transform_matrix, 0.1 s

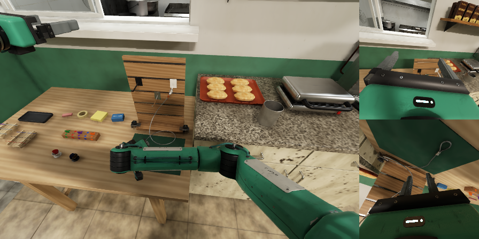R 565 156 100, 73 -12 -67, -28 85 -45, 37. L 583 297 591, 94 -33 -7, -33 -94 -3, 110. Camera 137 0 676, 72 -3 -69, -4 -100 0
right matrix: -0.619 -0.277 0.735 0.565 -0.517 0.848 -0.115 0.156 -0.591 -0.451 -0.668 0.100; gripper: 0.037
left matrix: 0.058 -0.332 0.942 0.583 -0.052 -0.943 -0.329 0.297 0.997 -0.030 -0.072 0.591; gripper: 0.110

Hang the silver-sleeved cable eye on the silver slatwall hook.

right matrix: -0.696 -0.123 0.708 0.558 -0.275 0.956 -0.105 0.169 -0.664 -0.268 -0.699 0.082
left matrix: 0.056 -0.332 0.942 0.583 -0.053 -0.943 -0.329 0.297 0.997 -0.031 -0.071 0.591
